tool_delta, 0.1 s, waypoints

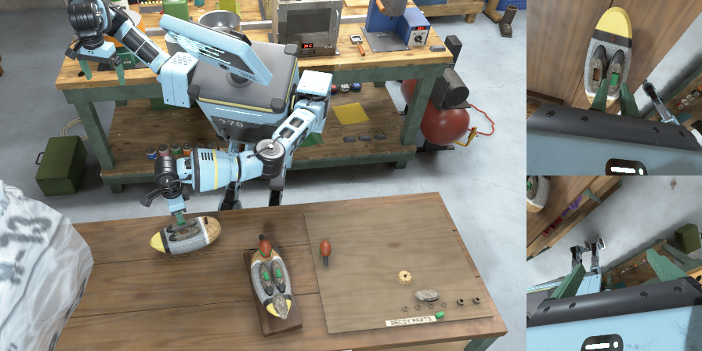R -518 777 1139, 0 100 0, -96 0 27, 110. L -289 1090 823, 1 100 0, -37 0 93, 21. Base. Camera 1221, -1 74 67, 100 1 0

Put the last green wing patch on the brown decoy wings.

R500500500500500500500 L500500497500501500500 B500500500
